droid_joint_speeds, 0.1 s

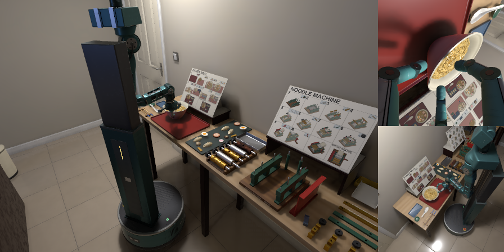R joints 40 -16 119 6 -99 -59, 347 -92 123, 69 24 -69, 64 24 73, 55, tips 0 -36 153, 31 18 153, -31 18 152. Torso joints 833. Base. Camera -960 -816 836, 79 36 -50, 39 -92 -5

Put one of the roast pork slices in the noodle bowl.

[-0.10, -0.09, 0.07, -0.01, 0.03, 0.10, 0.60, 0.000, 0.000, 0.000, 0.000, 0.000, 0.000, 0.000, 0.000, 0.000, 0.000, 0.000, 0.000, 0.00]
